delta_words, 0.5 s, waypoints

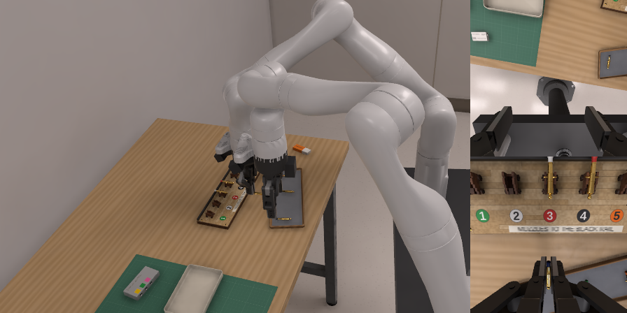R -77 1023 1269, 1 100 0, 38 0 93, 5. L -6 840 981, 0 100 0, 20 0 98, 85. Camera 1093, -7 58 81, 99 12 0

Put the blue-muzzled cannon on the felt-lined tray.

R right 89 down 13 near 2 tipnear 1 tipright 1 close 5 L right 0 tipaway 0
